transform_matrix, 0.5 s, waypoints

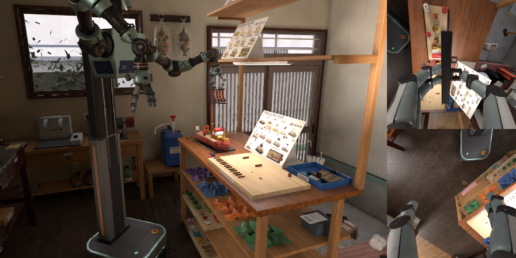R 409 -364 423, 0 0 -100, 0 100 0, 126, tips 0 -75 146, 12 74 147, -12 74 147. L 486 515 427, 18 6 -98, 66 73 16, 33, tips 0 25 145, 12 -25 146, -12 -25 147. Base. Camera 1014 -1338 593, -35 91 -24, 93 36 -1
right matrix: -1.000 -0.001 0.000 0.409 -0.001 1.000 0.004 -0.364 0.000 0.004 -1.000 0.423; gripper: 0.126; thumb: 0.000 -0.075 0.146; index: 0.012 0.074 0.147; middle: -0.012 0.074 0.147
left matrix: -0.729 0.660 0.181 0.486 0.678 0.733 0.057 0.515 -0.096 0.164 -0.982 0.427; gripper: 0.033; thumb: 0.000 0.025 0.145; index: 0.012 -0.025 0.146; middle: -0.012 -0.025 0.147
base: 0.000 0.000 0.000

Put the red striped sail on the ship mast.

right matrix: -1.000 -0.001 -0.001 0.410 -0.001 1.000 0.001 -0.361 0.001 0.001 -1.000 0.423
left matrix: -0.729 0.661 0.178 0.488 0.677 0.734 0.050 0.517 -0.098 0.157 -0.983 0.426; gripper: 0.018; thumb: 0.000 0.009 0.140; index: 0.012 -0.012 0.143; middle: -0.012 -0.011 0.143
base: 0.001 0.002 0.000
